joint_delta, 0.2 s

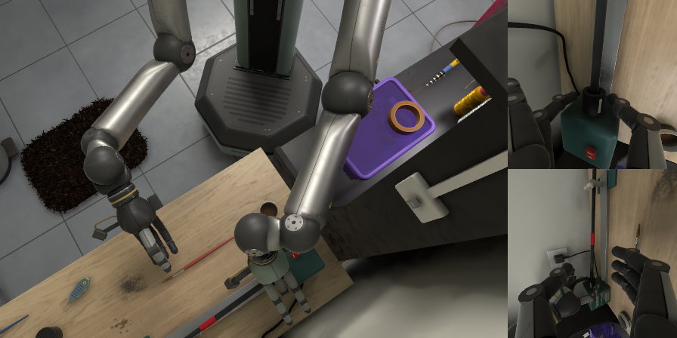R joints 38 -16 29 73 -59 -57 173, 774 -60 132, 65 62 -43, -29 -32 -90, 59, tips 0 -39 145, 23 37 146, 0 38 146, -23 38 147. L joints 66 4 -26 38 -69 -82 124, 763 181 76, 27 24 -93, -67 -65 -36, 45, tips 0 32 145, 23 -102 130, 0 -31 146, -23 -102 130. Torso joints 682. Camera 771 132 1011, -26 -5 -97, -21 98 1

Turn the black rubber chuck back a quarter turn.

R500500500500501500500501t500500500i500500500m500500500r500500500 L446533373647546467557501t500500500i500500500m500500500r500500500
